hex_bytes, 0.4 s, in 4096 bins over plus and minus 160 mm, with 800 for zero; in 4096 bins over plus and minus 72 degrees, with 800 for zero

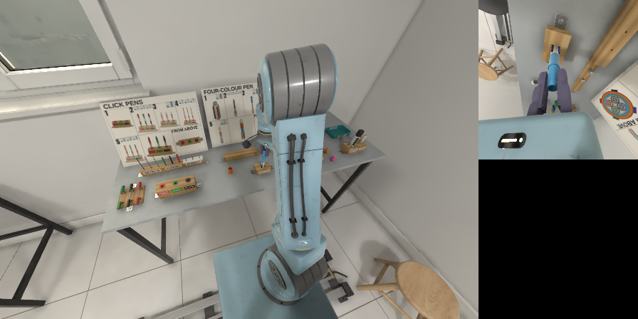R 106 489 502, 1 100 -1, -70 1 71, 15. Camera 611, 0 73 68, 100 0 0

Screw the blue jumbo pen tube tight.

7B77DE8017FF7F8D81FFF
